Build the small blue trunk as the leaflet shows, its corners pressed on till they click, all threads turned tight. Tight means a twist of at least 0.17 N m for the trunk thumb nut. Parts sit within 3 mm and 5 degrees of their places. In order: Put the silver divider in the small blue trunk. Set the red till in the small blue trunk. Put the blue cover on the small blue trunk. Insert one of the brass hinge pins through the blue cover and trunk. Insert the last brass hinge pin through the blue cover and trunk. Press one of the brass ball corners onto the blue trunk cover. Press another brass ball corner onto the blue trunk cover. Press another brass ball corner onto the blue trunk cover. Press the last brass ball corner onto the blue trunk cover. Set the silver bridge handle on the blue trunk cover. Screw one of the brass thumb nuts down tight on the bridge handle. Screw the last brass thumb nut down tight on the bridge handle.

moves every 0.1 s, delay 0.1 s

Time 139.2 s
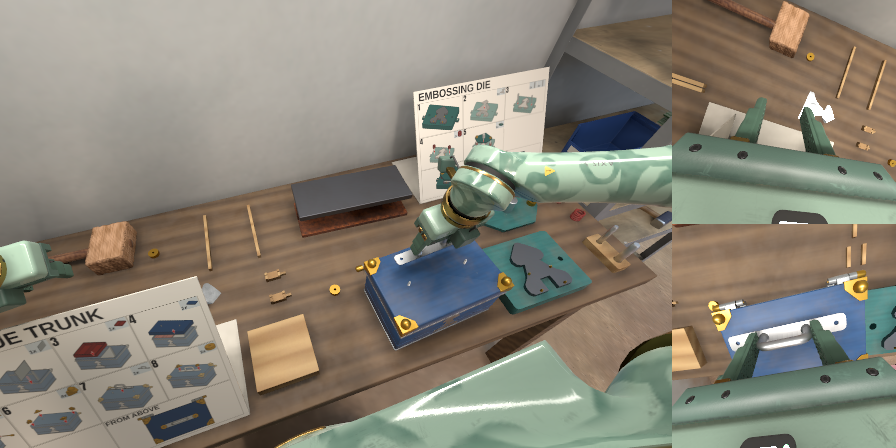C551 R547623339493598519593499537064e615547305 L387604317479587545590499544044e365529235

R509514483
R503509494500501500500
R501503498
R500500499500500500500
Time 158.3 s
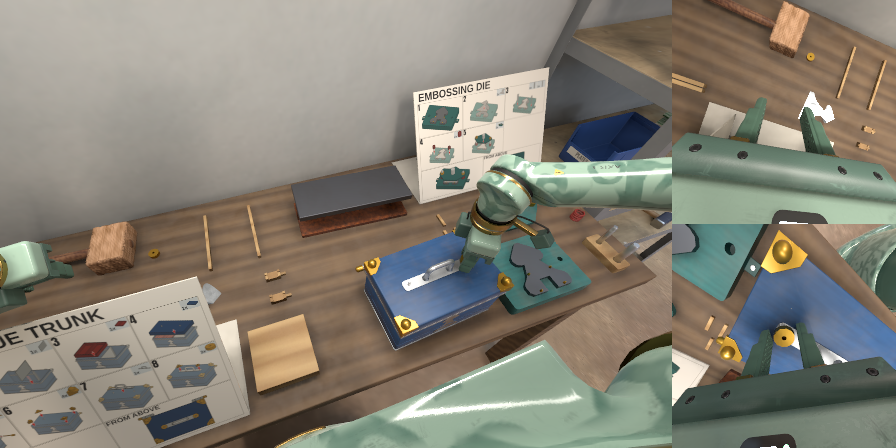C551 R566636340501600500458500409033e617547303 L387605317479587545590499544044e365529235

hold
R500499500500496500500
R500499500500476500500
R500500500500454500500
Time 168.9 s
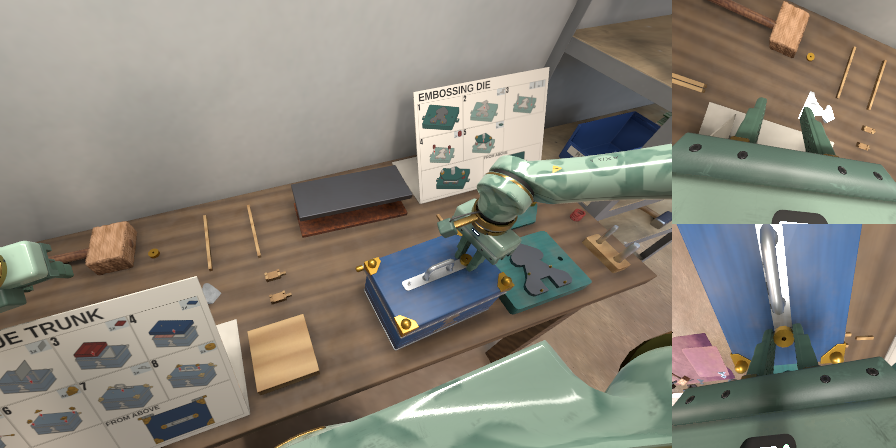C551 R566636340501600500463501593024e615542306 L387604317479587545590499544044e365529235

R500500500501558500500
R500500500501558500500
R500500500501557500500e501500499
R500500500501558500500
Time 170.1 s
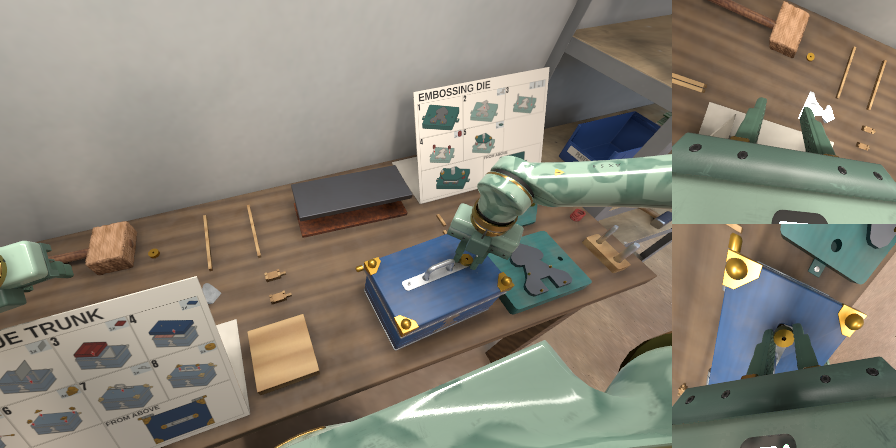C551 R566636340501600500579499438024e617545304 L387604317479587545590499544044e365529235

R500500500500559500500
R500500500501558500500
R500500500501558500500
R500500500500554500510
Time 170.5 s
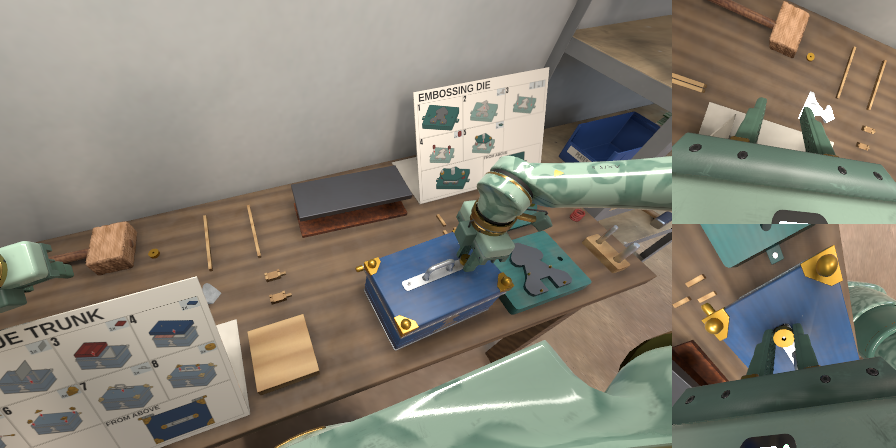C551 R566636340501600500503500400024e617547304 L387605317479587545590499544044e365529235

R500500499500534500508
hold
hold
R500500500501496500500
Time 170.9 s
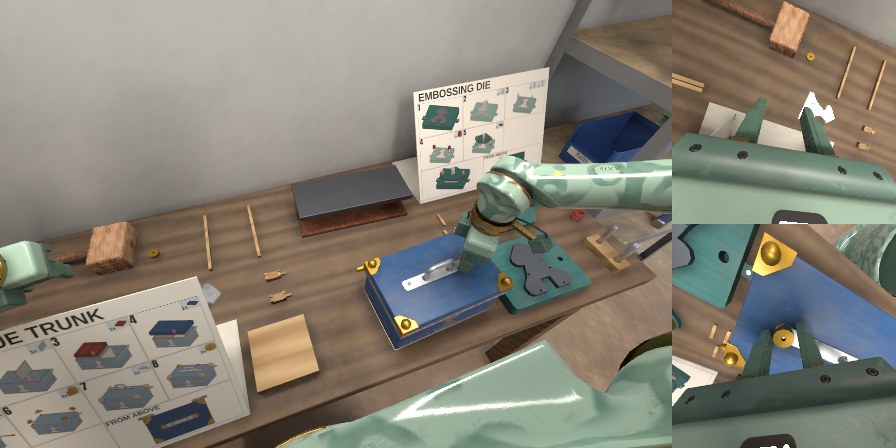C551 R566636340501600499453500412032e617548303 L387605317479587545590499544044e365529235

R500500500500477500500
R501500500500457500500e499495503
R501500500500447500500
R500500499500445500500
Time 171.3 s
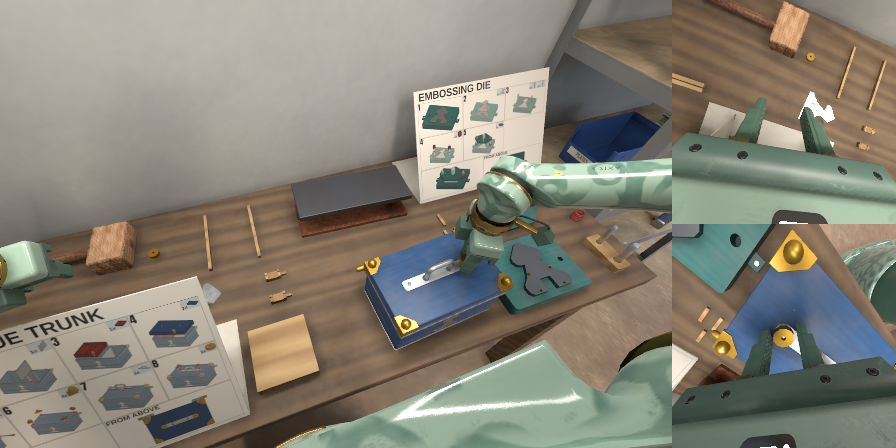C551 R566636340501600500485500401031e617546304 L387604317479587545590499544044e365529235

R500500499500444500500
R500500500500445500500
R500500500500446499500
R500500500500446499500
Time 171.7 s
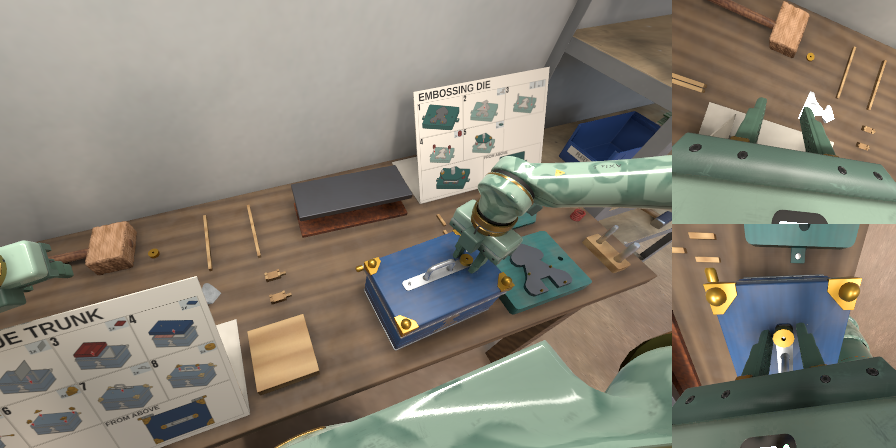C551 R566636340500600500563500422032e617545304 L387604317479587545590499544044e365529235

R500499499500445500500
R500499498499444500500e499496502
R500499499499445500500
R500500499500446500500
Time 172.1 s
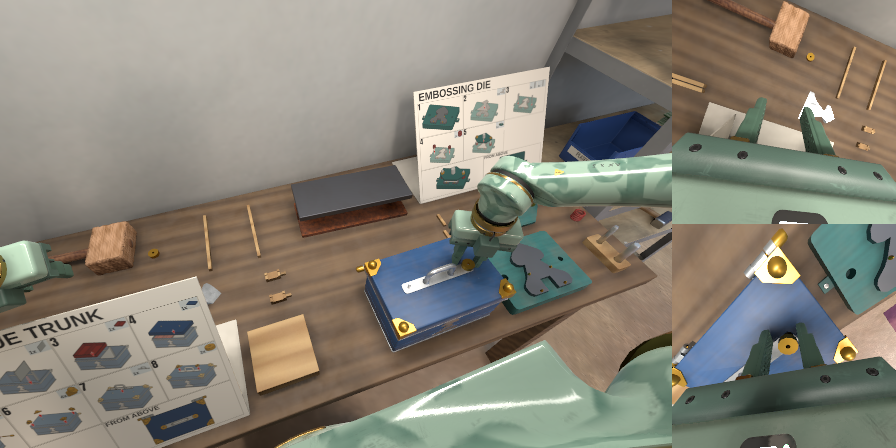C551 R566636340501600500600499493032e616545305 L387604317479587545590499544044e365529235

R500500500500446500500
R501500499500445500500
R501500499500445500500e498496503
R502500499500445499500
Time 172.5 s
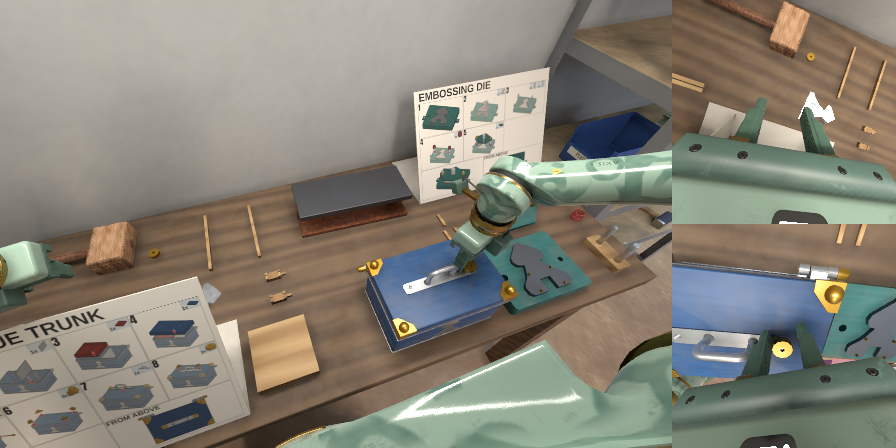C551 R566636340500600500573500568032e616544305 L387605317479587545590499544044e365529235

R502500500500446499500
R501500500500445500500
R501501500499445500500
R502501500499445500500
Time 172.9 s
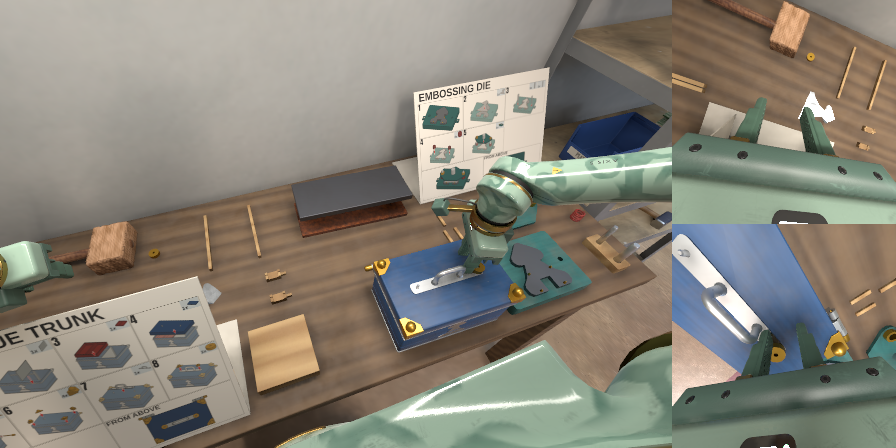C551 R565636340501600500499500600031e616543306 L387605317479587545590499544044e365529235

R502500500500445500500
R502500501500445500500e498496503
R504500502501445499500
R506501503501445499500
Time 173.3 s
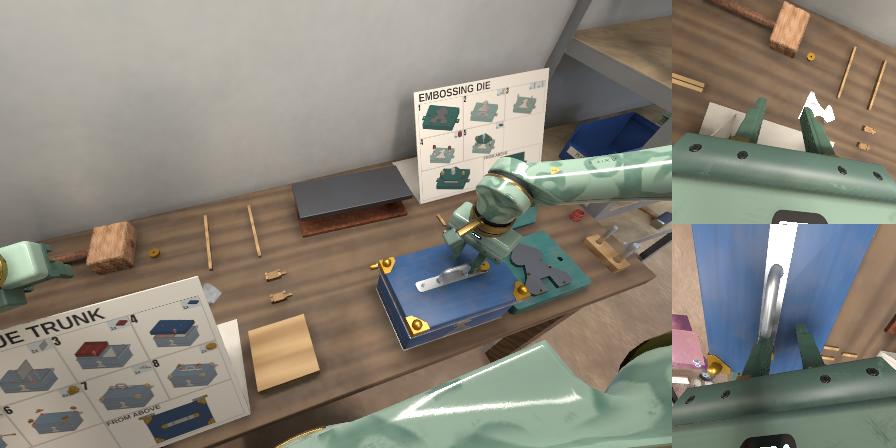C551 R565636340500600499426500568031e616542307 L387605318479587545590499544044e365529235

R506500500500445499500
R505500499500448499469
R506501500500468499500
R502500500500488499500
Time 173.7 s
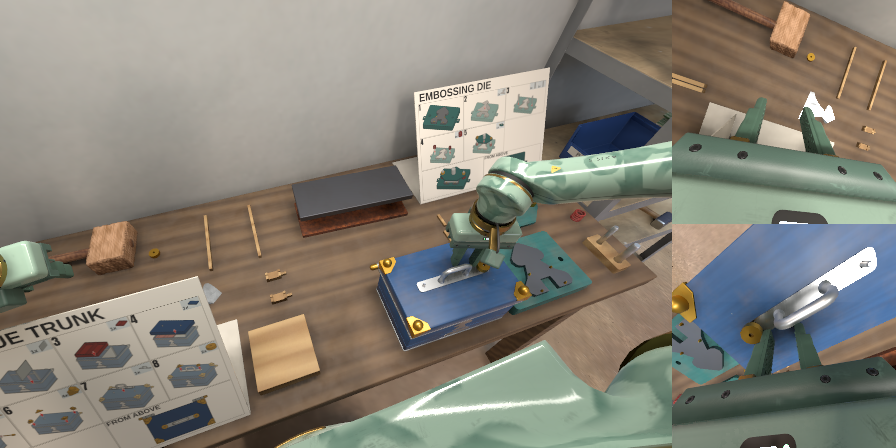C551 R566636340500600500400500494013e615540307 L387605318479587545590499544044e365529235

hold
hold
hold
hold
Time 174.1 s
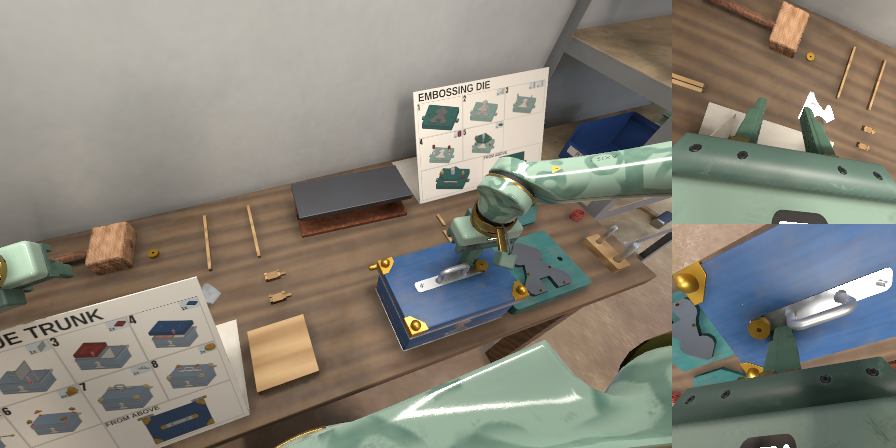C551 R566636340501600500401501483000e615540307 L387605317479587545590499544044e365529235

hold
R500495500
R501489500500500500510e502494498
R504488499
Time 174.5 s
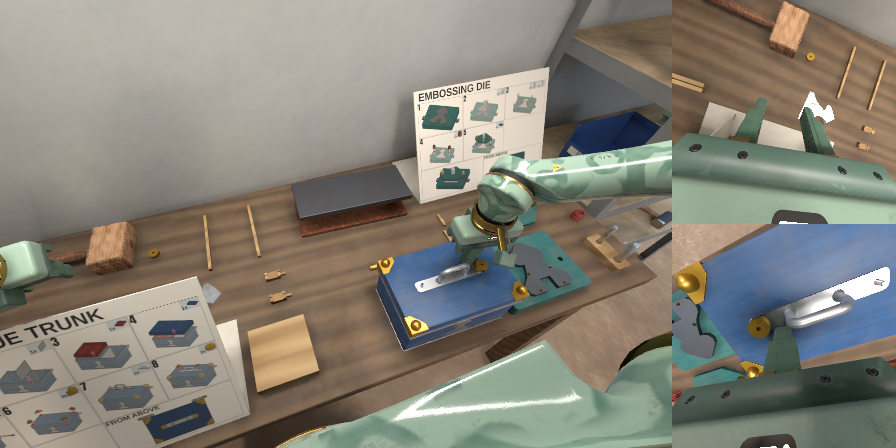C551 R566635340501600500401501484000e615540307 L387605317479587545590499544044e365529235

R507490498500500501516
R511494496
R514497495500500501506
R512500495
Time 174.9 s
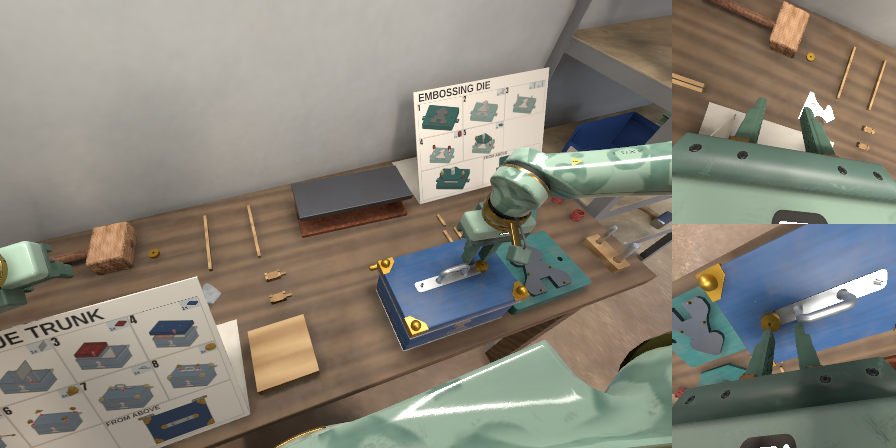C551 R569632339500600500401500483032e618538304 L387605318479587545590499544044e365529235

R509502494
R506505495
R503507497
R501508499
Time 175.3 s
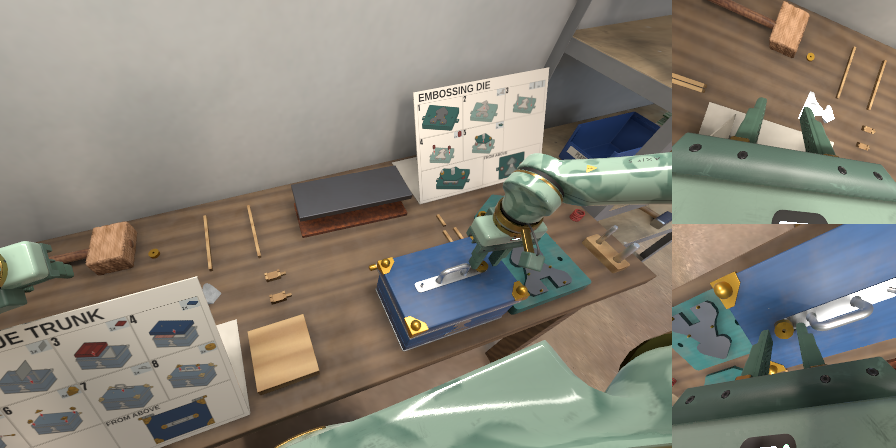C551 R573633337499600500401499483032e621538300 L387605318479587545590499544044e365529235

R500507500
R500504500
hold
hold
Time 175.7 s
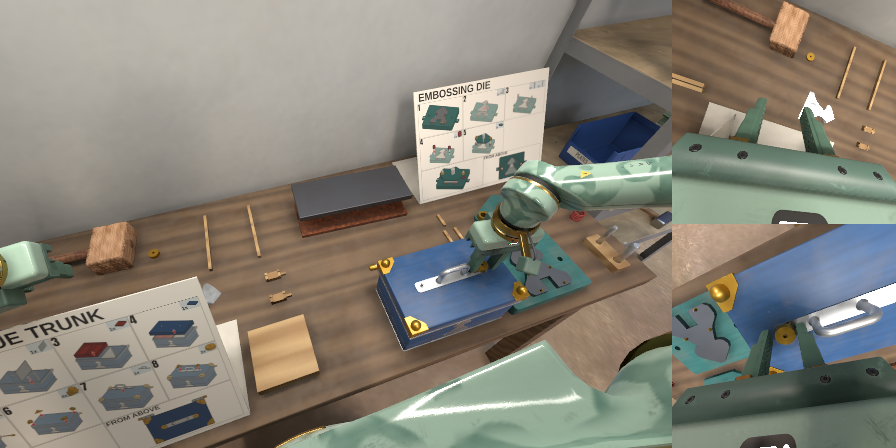C551 R573636337499600500401500484032e620539301 L387605317479587545590499544044e365529235

R500499499500500500468
hold
R500500500
hold
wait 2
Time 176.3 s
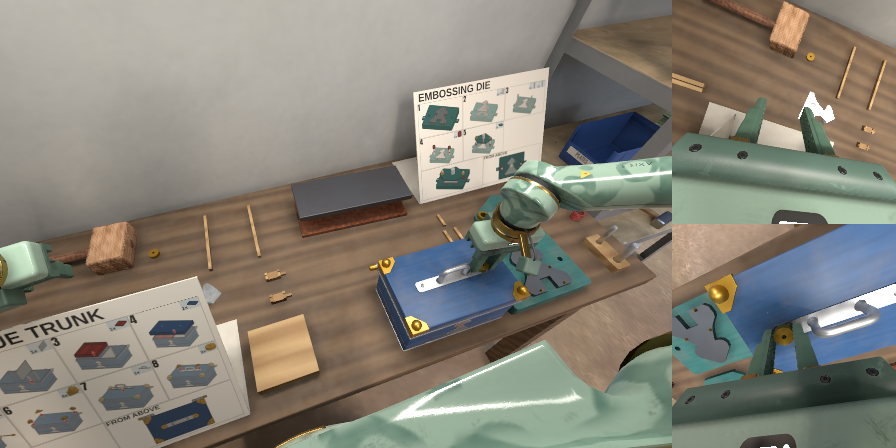C551 R573636337499600500401499483024e620539301 L387605318479587545590499544044e365529235

hold
R500500500500523500500
R500500500499547500500
R500500500499555500500
R500500500500555500500
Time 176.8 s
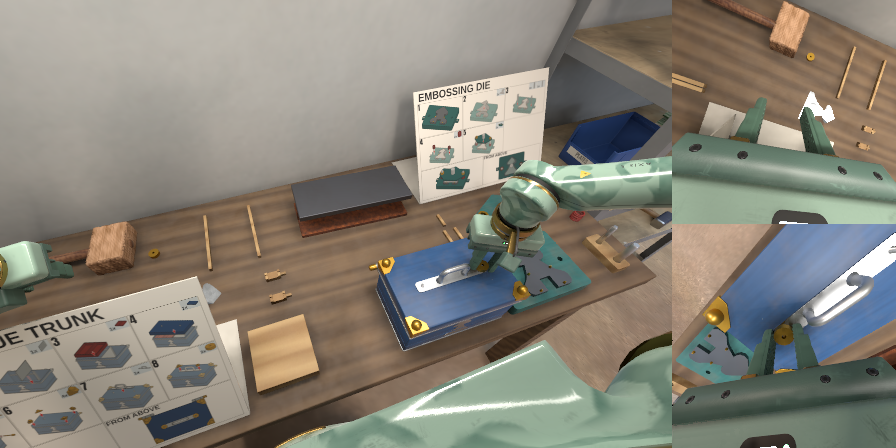C551 R573636337500600500404500528024e620539301 L387605318479587545590499544044e365529235

R500500500500555500500
R500500500500556500500
R500500500500556500500
R500500500500553500500e499499502
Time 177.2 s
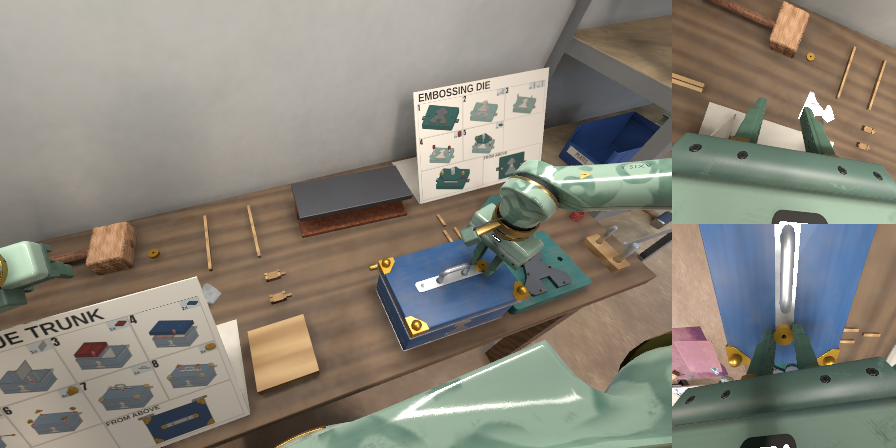C551 R573636337500600500456500590023e620540300 L387605318479587545590499544044e365529235

R500500500500541500500
R500500500500496500500
hold
hold
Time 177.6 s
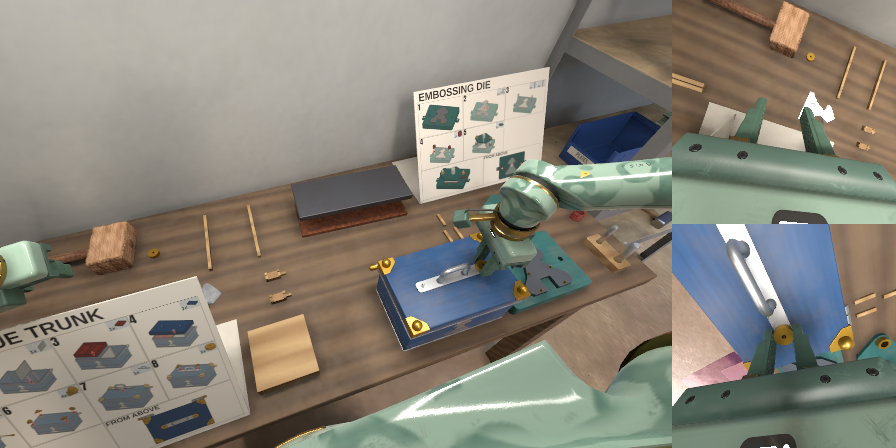C551 R573635337500600500482500598022e620540300 L387604317479587545590499544044e365529235

hold
hold
R500500500500522500500
R500500500500542500500
R500500500500533500500
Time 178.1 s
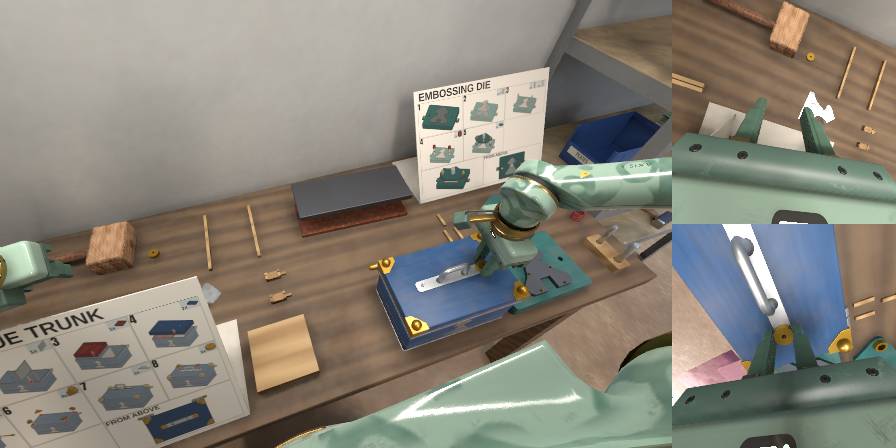C551 R573635337500600500492500600022e620540300 L387604317479587545590499544044e365529235

R500500500500513500500
hold
hold
R501500500500501500510
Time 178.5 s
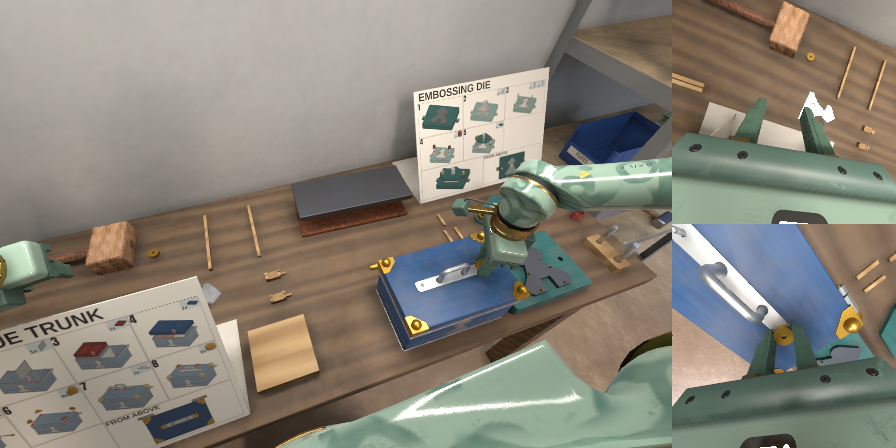C551 R573635337500600500520500598022e620540300 L387604317479587545590499544044e365529235

R501500500500501500509
hold
hold
R500498499
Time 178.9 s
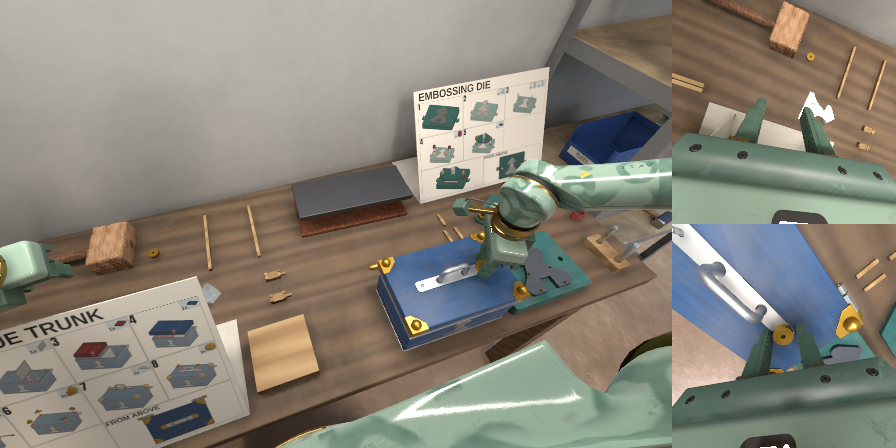C551 R573635337500600500521500598031e620540300 L387604317479587545590499544044e365529235

R500493499
R500486500
R500478500
R500472500
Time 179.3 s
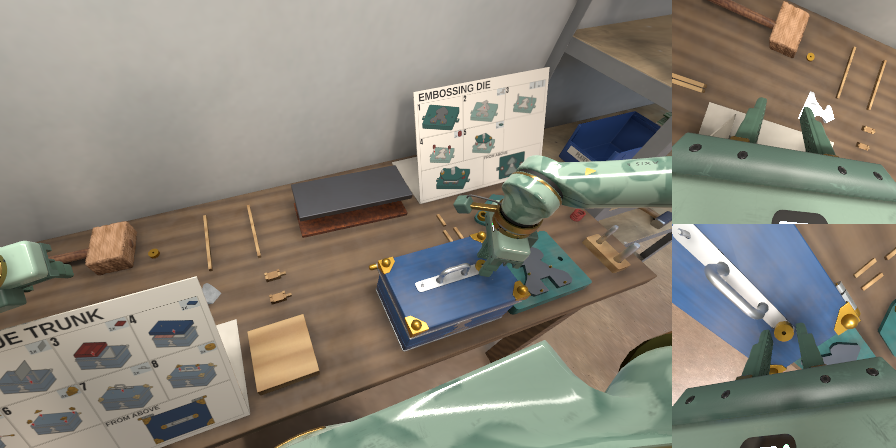C551 R573633337500600500521500598031e621539299 L387604317479587545590499544044e365529235

R500473499
R500477499
R500487500
hold
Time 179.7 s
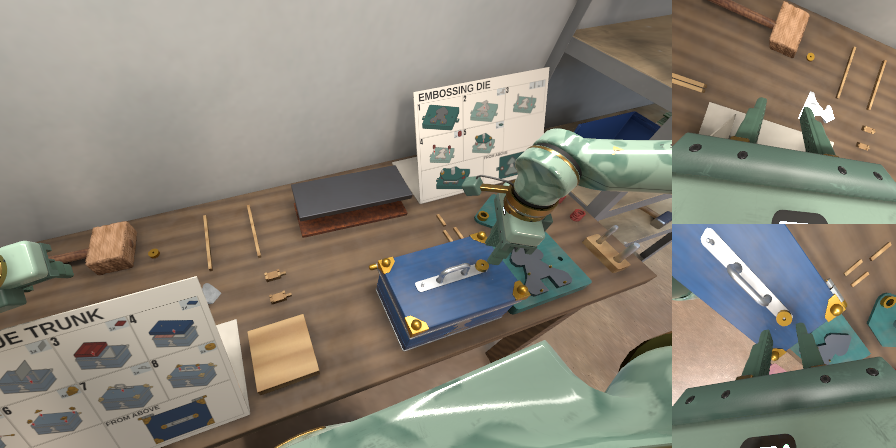C551 R573621337500600500521500598031e624537294 L387604317479587545590499544044e365529235

hold
hold
hold
B500500494
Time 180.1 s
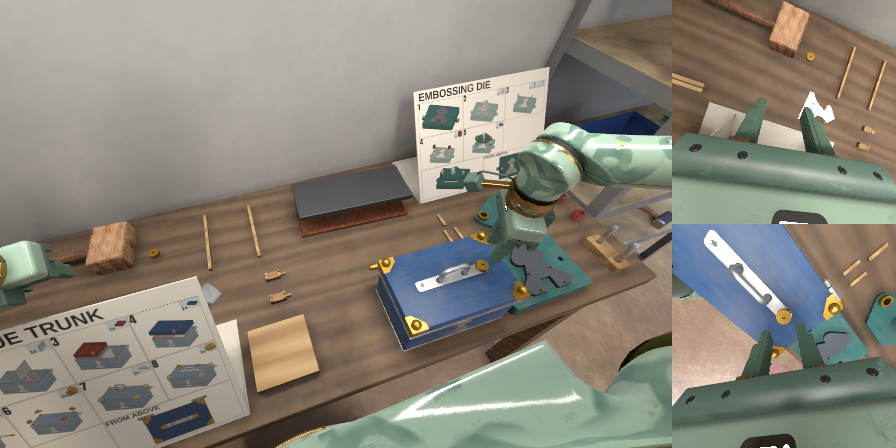C551 R573620337500600500521500598031e624537294 L387604317479587545590499544044e365529235

B500500483
B500500471
B501500460
B501501450
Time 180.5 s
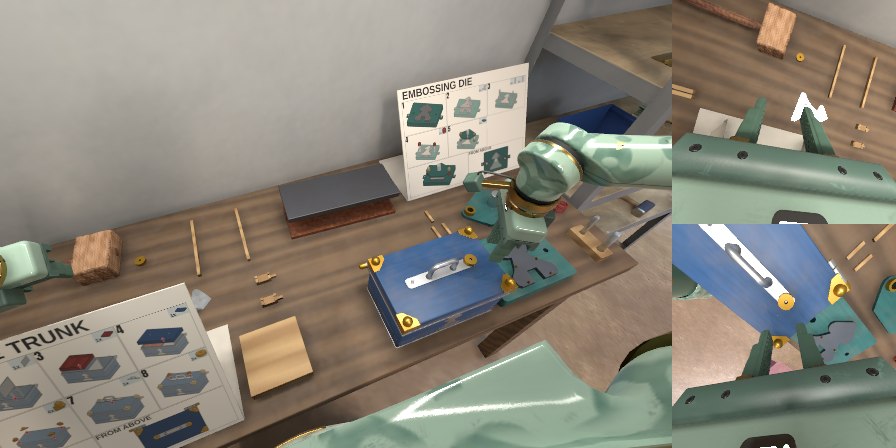C551 R573620337500600500521500598031e623537296 L387604317479587545590499544044e365529233

B500501442
B500500434
B501500428
B501501425
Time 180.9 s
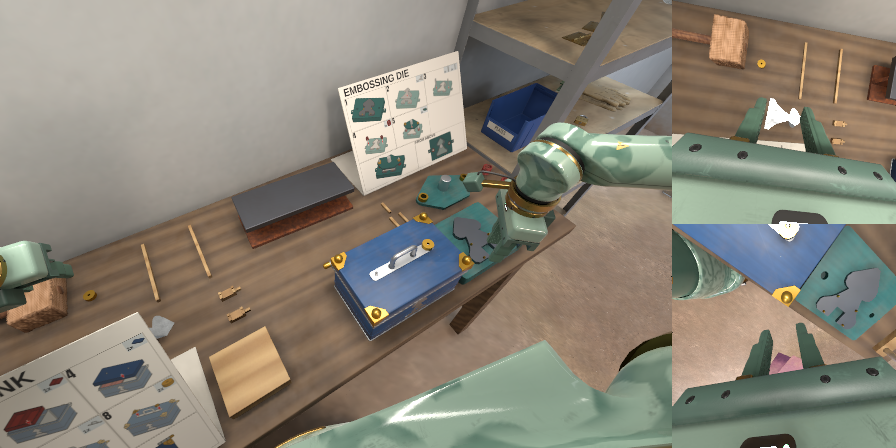C551 R573620337500600500521500598031e622537298 L387604318479587545590499544044e365529231

B501501422
B501501423
B501500425
B500500429
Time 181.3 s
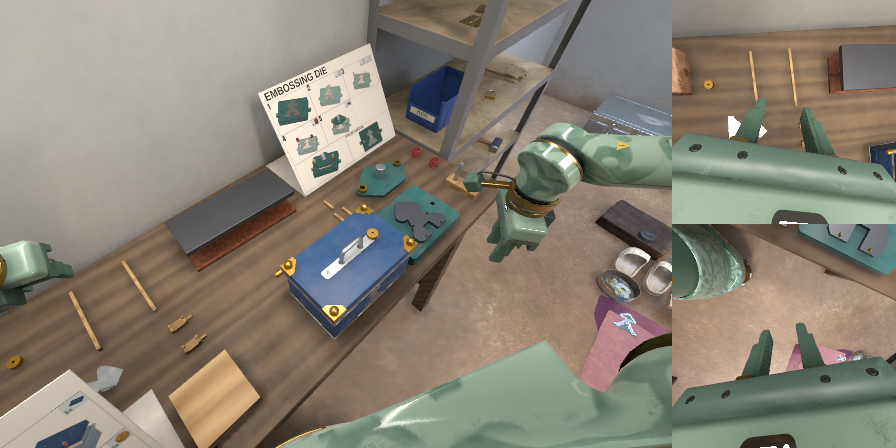C551 R573620337500600500521500598031e622537298 L387604317479587545590499544044e365529231

B500500435
B501501443
B501501451
B500500462
